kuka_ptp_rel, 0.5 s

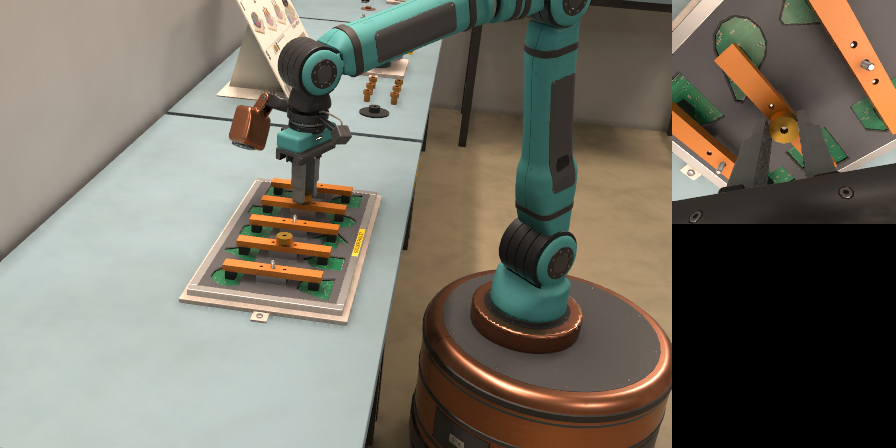R joints -37 5 99 0 76 68, 571 388 61, 0 0 -100, 51 86 0, 24. Camera 462 1683 647, 4 -90 -44, -100 -7 6

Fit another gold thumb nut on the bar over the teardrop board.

PTP_REL {A1 -0.07, A2 0.16, A3 -0.16, A4 -0.13, A5 0.26, A6 59.60}
GRIP(0.0)
